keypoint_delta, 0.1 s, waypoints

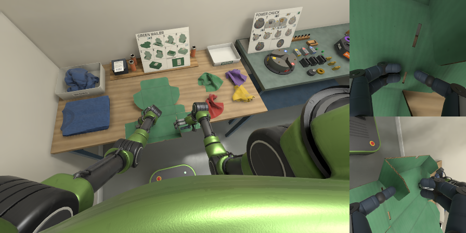R 20 903 332, -75 61 -25, -61 -79 -9, 45, tips 0 -31 129, 12 31 130, -12 31 131. L -215 987 379, -9 99 7, -94 -6 -34, 23, tips 0 20 127, 12 -20 126, -12 -20 128. Base. Camera 1787, 0 91 42, 100 0 0

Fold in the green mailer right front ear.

R573486539503504499497498499t500500499i500500500m500500500 L498508497491500498504502502t500503503i500497505m500497502 B500500500
